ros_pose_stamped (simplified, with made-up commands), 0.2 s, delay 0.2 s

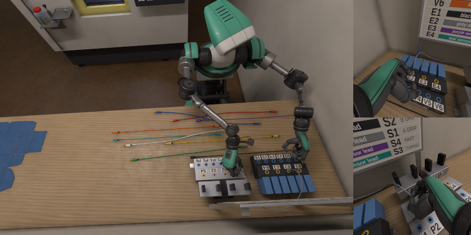R 811 -25 116, 50 49 -71, 69 -72 0, 0, tips 18 38 107, 20 52 108, 6 46 62, -10 43 56, -22 42 51. L 743 229 143, 37 -52 -77, -82 -58 0, 11, tips 18 -28 107, 17 -66 108, 6 -43 74, -10 -40 66, -22 -39 60. Base. Camera 922 -302 1003, -45 -2 -89, 5 100 -5
right_pose: {position: {x: 0.8108, y: -0.0250, z: 0.1157}, orientation: {x: -0.858, y: -0.346, z: -0.352, w: 0.143}}
right_gripper: {position: 0.0000}
right_thumb: {thumb_x: 0.0176, thumb_y: 0.0380, thumb_z: 0.1074}
right_index: {index_x: 0.0196, index_y: 0.0519, index_z: 0.1083}
right_middle: {middle_x: 0.0063, middle_y: 0.0457, middle_z: 0.0624}
right_ring: {ring_x: -0.0101, ring_y: 0.0428, ring_z: 0.0556}
right_little: {little_x: -0.0218, little_y: 0.0416, little_z: 0.0508}
left_pose: {position: {x: 0.7428, y: 0.2285, z: 0.1430}, orientation: {x: 0.836, y: -0.433, z: 0.301, w: 0.155}}
left_gripper: {position: 0.0113}
left_thumb: {thumb_x: 0.0177, thumb_y: -0.0283, thumb_z: 0.1066}
left_index: {index_x: 0.0173, index_y: -0.0661, index_z: 0.1076}
left_middle: {middle_x: 0.0065, middle_y: -0.0432, middle_z: 0.0744}
left_ring: {ring_x: -0.0101, ring_y: -0.0400, ring_z: 0.0657}
left_little: {little_x: -0.0215, little_y: -0.0394, little_z: 0.0596}
base: {forward: 0.0000, left: 0.0000, turn_left: 0.000}

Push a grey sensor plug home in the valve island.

right_pose: {position: {x: 0.8128, y: -0.0270, z: 0.1084}, orientation: {x: -0.859, y: -0.342, z: -0.352, w: 0.142}}
right_thumb: {thumb_x: 0.0214, thumb_y: 0.0612, thumb_z: 0.0902}
right_index: {index_x: 0.0238, index_y: 0.0323, index_z: 0.0921}
right_middle: {middle_x: 0.0063, middle_y: 0.0454, middle_z: 0.0617}
right_ring: {ring_x: -0.0103, ring_y: 0.0428, ring_z: 0.0552}
right_little: {little_x: -0.0218, little_y: 0.0421, little_z: 0.0505}
left_pose: {position: {x: 0.7434, y: 0.2285, z: 0.1424}, orientation: {x: 0.836, y: -0.433, z: 0.300, w: 0.155}}
left_gripper: {position: 0.0118}
left_thumb: {thumb_x: 0.0177, thumb_y: -0.0280, thumb_z: 0.1065}
left_index: {index_x: 0.0172, index_y: -0.0660, index_z: 0.1078}
left_middle: {middle_x: 0.0057, middle_y: -0.0435, middle_z: 0.0744}
left_ring: {ring_x: -0.0102, ring_y: -0.0401, ring_z: 0.0655}
left_little: {little_x: -0.0210, little_y: -0.0386, little_z: 0.0593}
base: {forward: -0.0001, left: 0.0001, turn_left: 0.000}
